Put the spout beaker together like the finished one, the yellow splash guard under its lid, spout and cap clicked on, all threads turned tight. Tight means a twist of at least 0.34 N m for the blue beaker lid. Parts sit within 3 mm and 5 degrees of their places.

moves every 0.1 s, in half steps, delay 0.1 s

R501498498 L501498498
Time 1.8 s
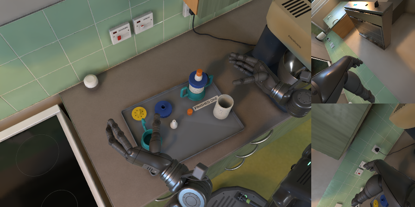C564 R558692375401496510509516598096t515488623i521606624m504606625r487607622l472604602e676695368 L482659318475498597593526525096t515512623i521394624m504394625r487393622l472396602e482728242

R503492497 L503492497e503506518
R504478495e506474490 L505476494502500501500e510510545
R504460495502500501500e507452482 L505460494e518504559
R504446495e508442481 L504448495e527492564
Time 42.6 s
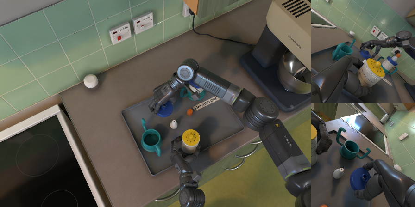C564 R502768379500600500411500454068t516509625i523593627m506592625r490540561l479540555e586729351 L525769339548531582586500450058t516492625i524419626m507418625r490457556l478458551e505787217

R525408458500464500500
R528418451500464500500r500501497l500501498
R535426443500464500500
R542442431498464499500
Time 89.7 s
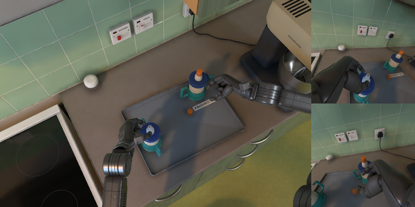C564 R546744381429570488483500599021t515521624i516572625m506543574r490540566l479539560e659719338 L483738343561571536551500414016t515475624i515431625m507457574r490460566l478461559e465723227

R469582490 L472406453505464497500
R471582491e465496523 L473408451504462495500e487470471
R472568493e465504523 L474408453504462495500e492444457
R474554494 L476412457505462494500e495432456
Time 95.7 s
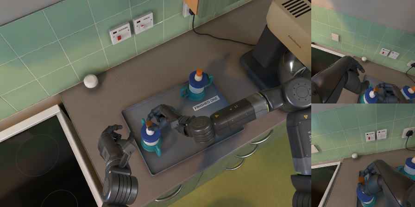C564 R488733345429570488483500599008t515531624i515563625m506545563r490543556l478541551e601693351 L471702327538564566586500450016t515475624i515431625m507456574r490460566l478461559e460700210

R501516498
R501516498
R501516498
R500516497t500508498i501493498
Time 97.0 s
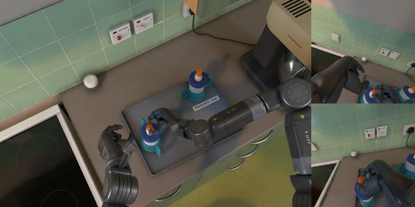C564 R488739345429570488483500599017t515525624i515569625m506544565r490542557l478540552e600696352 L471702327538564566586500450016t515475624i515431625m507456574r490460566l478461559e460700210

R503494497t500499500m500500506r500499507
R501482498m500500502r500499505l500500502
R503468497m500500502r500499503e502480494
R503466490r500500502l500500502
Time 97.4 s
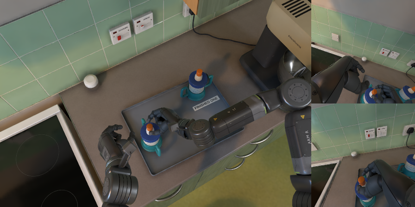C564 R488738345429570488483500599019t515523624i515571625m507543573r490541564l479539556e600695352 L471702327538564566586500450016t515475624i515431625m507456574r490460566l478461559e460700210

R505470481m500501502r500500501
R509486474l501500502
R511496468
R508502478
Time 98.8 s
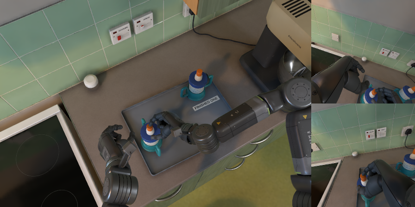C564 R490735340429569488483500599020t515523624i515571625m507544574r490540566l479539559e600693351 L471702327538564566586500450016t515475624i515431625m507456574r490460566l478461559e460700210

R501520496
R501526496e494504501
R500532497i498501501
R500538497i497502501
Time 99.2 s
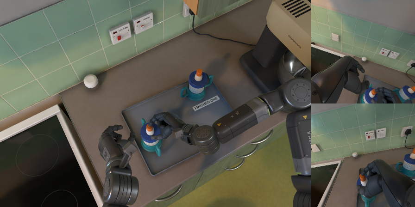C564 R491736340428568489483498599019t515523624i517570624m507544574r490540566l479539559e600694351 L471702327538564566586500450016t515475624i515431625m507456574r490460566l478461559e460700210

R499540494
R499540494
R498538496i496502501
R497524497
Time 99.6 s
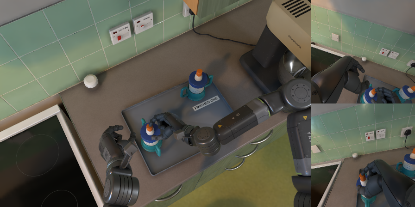C564 R491737340427567491484496599019t515523624i518571625m507544574r490540566l479539559e600695352 L471701326538564566586500450016t515475624i515431625m507456574r490460566l478461559e460700210

R497508497i495502501
R497492497i495502501
R497482497i495502501
R500482497i496501500
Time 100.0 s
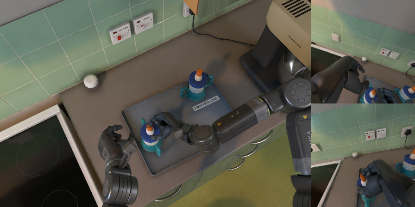C564 R490735340429569489483499599020t515523624i514572626m507544574r490540566l479539559e601694351 L470702327538564566587500450016t515475624i515431625m507456574r490460566l478461559e460700210

Ri499499499
R504494495i501498499
hold
hold
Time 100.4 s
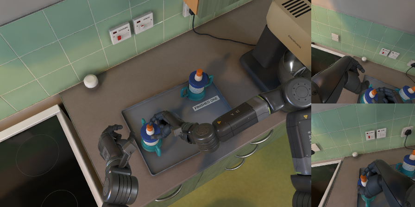C564 R490734340429570488483500599020t515523624i514572626m507544574r490540566l479539559e601693351 L471702327538564566586500450016t515475624i515431625m507456574r490460566l478461559e460700210

hold
R500504497e497494497
R501510496
R501512496
R501516498
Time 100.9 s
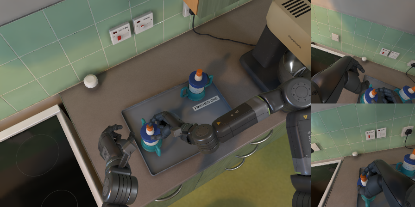C564 R490735340429570488483500599020t515523624i515572626m507544574r490540566l479539559e600692351 L471702327538564566586500450016t515475624i515431625m507456574r490460566l478461559e460700210

R501518498
R503524497
R501532496
R500538497i498501500
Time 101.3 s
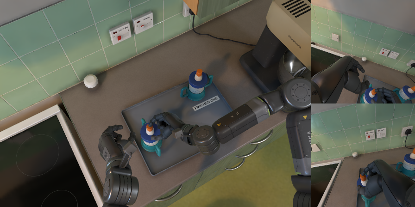C564 R490736340428568489483498599019t515523624i517571625m507544574r490540566l479539559e600694351 L471701327538564566586500450016t515475624i515431625m507456574r490460566l478461559e460700210

R500544497
R498548496
R498548496
R497544497
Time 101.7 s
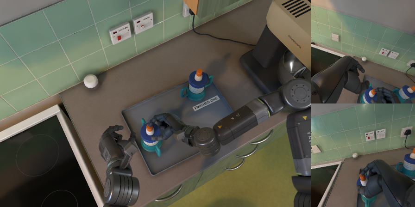C564 R491737340426567491484495599020t515523624i519571625m507544574r490540566l479539559e600695352 L471701326538564566586500450016t515475624i515431625m507456574r490460566l478461559e460700210

R496528499i495501500
R496510499i494501501e495490496
R496494499e499482494
R500482497i494501500
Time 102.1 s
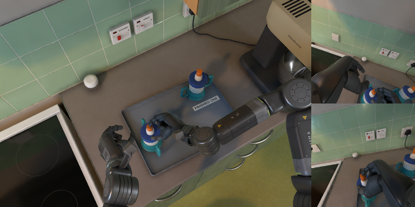C564 R490736340428569489483498599020t515523624i515571626m507544574r490540566l479539559e600693351 L471702327538564566587500450016t515475624i515431625m507456574r490460566l478461559e460700210

R501484496i496501500
Ri498500499
R503494497i500499499
Ri501499499
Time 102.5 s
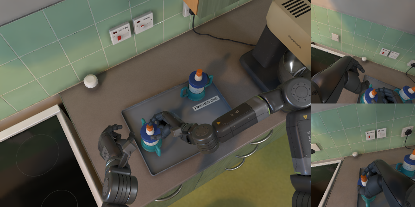C564 R490734340429570488483500599020t515523624i514572626m507544574r490540566l479539559e600692351 L471702327538564566586500450016t515475624i515431625m507456574r490460566l478461559e460700210

Ri501500500
hold
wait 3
R503500497
hold
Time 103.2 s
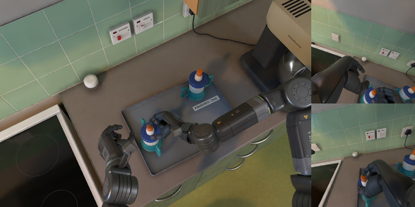C564 R490734340429570488483500599020t515523624i515572625m507544574r490540566l479539559e601692351 L471702327538564566586500450016t515475624i515431625m507456574r490460566l478461559e460700210

hold
R501498498
hold
R502496501
R496496515
R491498526
R491510526
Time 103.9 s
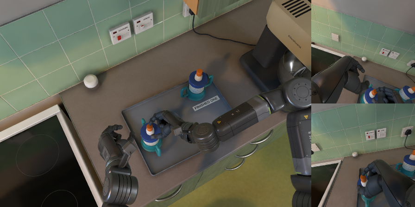C564 R490734342429570488483500599020t515523624i515572625m507544574r490540566l479539559e601693351 L471702327538564566586500450016t515475624i515431625m507456574r490460566l478461559e460700210

R495520519t500502500i500498500
R498524509t500504500i500496500
R500522500i500496500
R500512497t500503500i500495500
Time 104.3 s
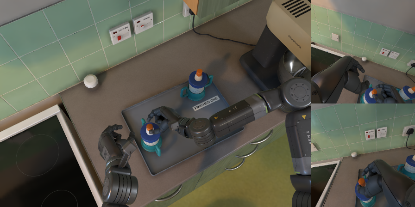C564 R489738346429570488483500599016t515525624i515569625m507544574r490540566l479539559e601696352 L471702327538564566586500450016t515475624i515431625m507456574r490460566l478461559e460700210

Rt500503500i500495500
Rt500503500i500495500
Rt500503500i500495500
Rt500499500i500495500
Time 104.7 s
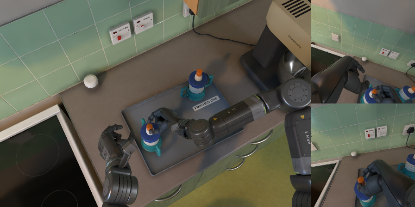C564 R488739346429570488483500599011t515528624i515564625m507544574r490540566l479539559e600696352 L471702327538564566586500450016t515475624i515431625m507456574r490460566l478461559e460700210

Rt500502499i500497499
R501494498t501507498i501494497m500500498r500500498l500500498e501492498
R503490497t502513497i502491497m500500497r500500497
R501488496m500500497l501500497
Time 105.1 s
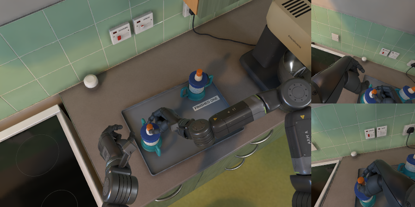C564 R488739346429570488483500599010t515528624i515562625m507544574r490540566l479539559e600696352 L471702327538564566586500450016t515475624i515431625m507456574r490460566l478461559e460700210

Rt501511498m500500497r500500497
Rt501509498i501489497m500500497r500500497l501501497
Rm500500497r500500497
Rm500500497r500500497l500500498
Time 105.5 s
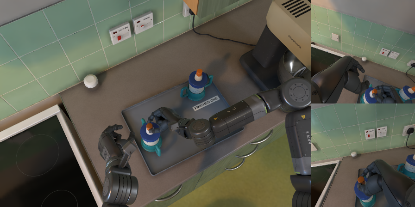C564 R488738346429570488483500599008t515530624i516562625m507544570r490540562l479539556e600695352 L471702327538564566586500450016t515475624i515431625m507456574r490460566l478461559e460700210

Rt501510497m500500497r500500497l500500498
hold
Rm500500497r500501498l500501498
hold
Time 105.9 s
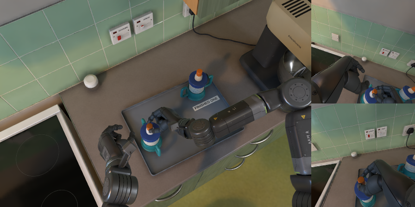C564 R488738346429570488483500599009t515529624i515562625m507544566r490540559l479540553e600695352 L471702327538564566586500450016t515475624i515431625m507456574r490460566l478461559e460700210

R501498498i502490497m500500497r500501498l500501499
R501502498
R501506498t501507498i501493498
Rt500502500i500498500m500500501r500500501
Rt500499500i499501500
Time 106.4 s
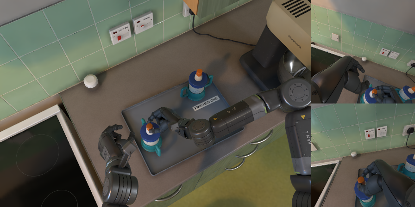C564 R488739346429570488483500599009t515529624i516562625m507544563r491541557l479541551e600695352 L471702327538564566586500450016t515475624i515431625m507456574r490460566l478461559e460700210

Rt500499500i500501500
Rt500498500i500502500
Rt500498500i500502500
Rt501494500i500507500m500500502r500499502l500499502
Rt501496500r500499504l500499504
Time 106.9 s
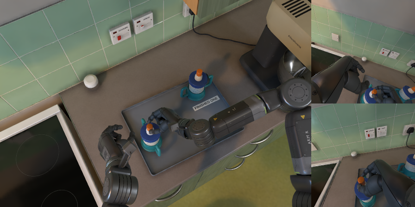C564 R488739346429570488483500599013t514527624i515565626m507544564r491541558l479541551e600695352 L471702327538564566586500450016t515475624i515431625m507456574r490460566l478461559e460700210

Rm499499507l500499503
Rt500499500m499499507r500499503l500499505
hold
Rr500500502l501500504
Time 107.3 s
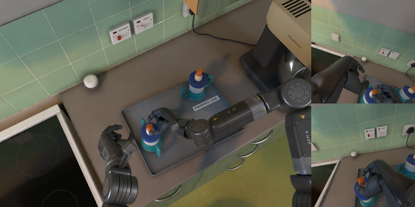C564 R488739346429570488483500599019t515523624i515571626m506543571r491540562l478539556e600695352 L471702327538564566586500450016t515475624i515431625m507456574r490460566l478461559e460700210

Rm500500502r500500502
hold
Rr499500502
R504492498
R518472500
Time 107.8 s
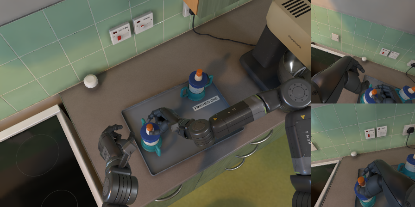C564 R488739346429570488483500599020t515522624i515572626m506543574r490539565l479539560e600695352 L471702327538564566586500450016t515475624i515431625m507456574r490460566l478461559e460700210

R534450503r500501501
R551428501500500503500e561476496
R564418499499500504500e569478492
R568414494499500504500e573482491
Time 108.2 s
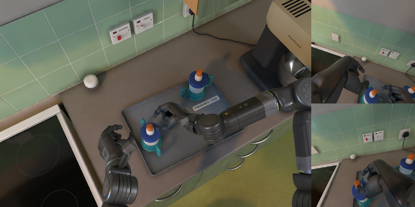C564 R496728346428569488483500599020t515522624i515572626m506543574r490540566l479539560e608692351 L471702327538564566586500450016t515475624i515431625m507456574r490460566l478461559e460700210

R568412494499500504500e573486488
R565416494499500504500
R560420493499500504500
R553430492499500504500
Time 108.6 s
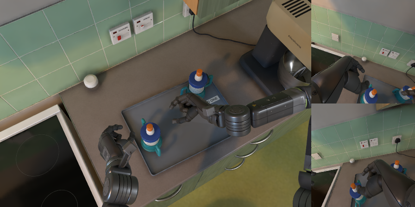C564 R512708346426566488484500599020t515522624i515572626m506543574r490540566l479539560e627690348 L471702327538564566586500450016t515475624i515431625m507456574r490460566l478461559e460700210

R542444493
R522470495
hold
hold
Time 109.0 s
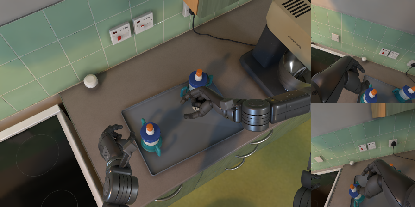C564 R518701345425565487484500599020t515522624i515572626m506543574r490540566l479539560e631690347 L471702327538564566586500450016t515475624i515431625m507456574r490460566l478461559e460700210

hold
R501498496
hold
hold
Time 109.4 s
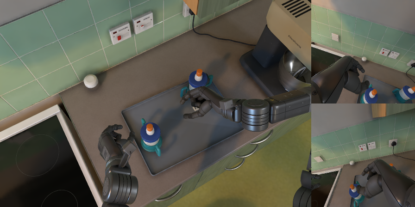C564 R518701345425565487484500599020t515522624i515572626m506543574r490540566l479539560e631690347 L471702327538564566586500450016t515475624i515431625m507456574r490460566l478461559e460700210

hold
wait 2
R498496496
hold
hold
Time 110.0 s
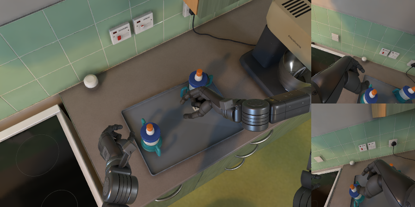C564 R517701345425565487484500599020t515522624i515572626m506543574r490540566l479539560e631690347 L471702327538564566586500450016t515475624i515431625m507456574r490460566l478461559e460700210

hold
hold
hold
hold
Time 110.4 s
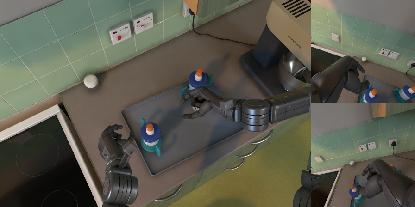C564 R517701345425565487484500599020t515522624i515572626m506543574r490540566l479539560e631690347 L471702327538564566586500450016t515475624i515431625m507456574r490460566l478461559e460700210

hold
hold
hold
hold
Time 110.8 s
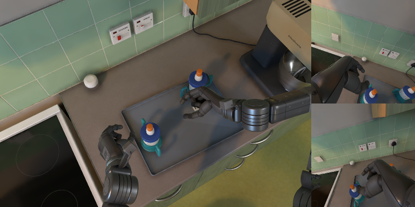C564 R517701345425565487484500599020t515522624i515572626m506543574r490540566l479539560e631690347 L471702327538564566586500450016t515475624i515431625m507456574r490460566l478461559e460700210

done
